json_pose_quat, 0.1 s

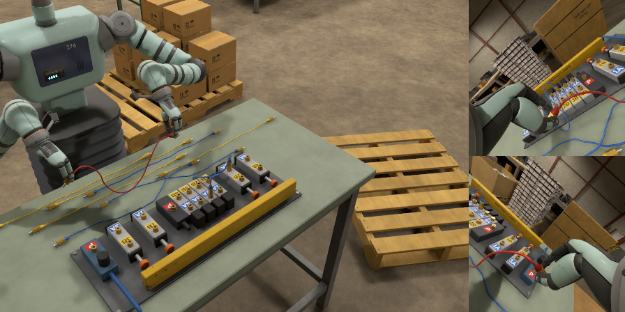R 468 -197 225, 11 13 -99, 99 5 11, 3, tips 13 27 104, 15 48 106, 6 38 53. L 448 161 193, 10 -8 -99, -98 -15 -9, 3, tips 13 -27 104, 14 -49 106, 5 -38 52. Base. Camera 1430 -464 1036, -58 52 -63, 66 75 2
{"right": {"position": [0.468, -0.197, 0.225], "rotation": [0.007, -0.682, -0.726, -0.085], "gripper": 0.003, "thumb": [0.013, 0.027, 0.104], "index": [0.015, 0.048, 0.106], "middle": [0.006, 0.038, 0.053]}, "left": {"position": [0.448, 0.161, 0.193], "rotation": [0.001, -0.757, 0.650, -0.065], "gripper": 0.003, "thumb": [0.013, -0.027, 0.104], "index": [0.014, -0.049, 0.106], "middle": [0.005, -0.038, 0.052]}, "base": [0.000, 0.000, 0.000]}

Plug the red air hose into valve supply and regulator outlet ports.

{"right": {"position": [0.440, -0.198, 0.179], "rotation": [0.048, -0.693, -0.707, -0.129], "gripper": 0.000, "thumb": [0.014, 0.039, 0.101], "index": [0.015, 0.037, 0.102]}, "left": {"position": [0.425, 0.149, 0.150], "rotation": [-0.040, -0.763, 0.635, -0.115], "gripper": 0.000, "thumb": [0.014, -0.035, 0.102], "index": [0.014, -0.042, 0.104]}}
